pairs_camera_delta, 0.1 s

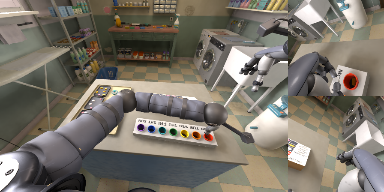R 385 -62 386, 0 74 67, 34 -63 70, 96, tips 15 -12 123, 21 106 124, 4 106 125, -13 107 122, -28 104 102. L 316 167 511, 0 74 67, -78 42 -46, 4, tips 18 -33 106, 18 -59 108, 6 -45 63, -10 -43 56, -22 -41 51. Base. Head 20 42. Camera 553, 0 -74 -67

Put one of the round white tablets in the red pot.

R: position x=-1 y=-1 z=+0 | L: position x=+6 y=+30 z=+14 rotation rx=+0.0 ry=+1.8 rz=+1.0 grip=-4 thumb thumb_x=+0 thumb_y=-4 thumb_z=-2 index index_x=+1 index_y=+5 index_z=-3 middle middle_x=+0 middle_y=+0 middle_z=+0 ring ring_x=+0 ring_y=+0 ring_z=+0 little little_x=+1 little_y=+1 little_z=+1 | base forward=+0 left=+0 turn_left=+0.0
